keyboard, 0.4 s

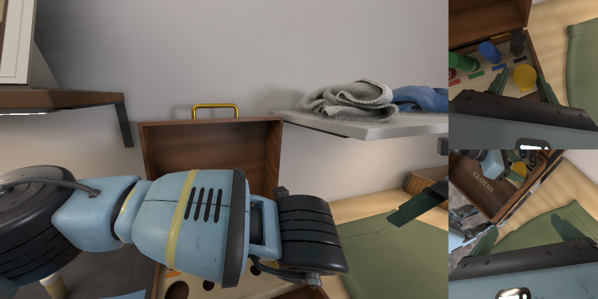R 302 216 159, -43 89 15, 34 1 94, 110. L 127 334 231, 16 87 47, 95 -1 -30, 57. Base. Head -9 20. Camera 395, 0 34 94, 100 0 0

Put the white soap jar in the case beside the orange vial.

L> a4 r25 s12
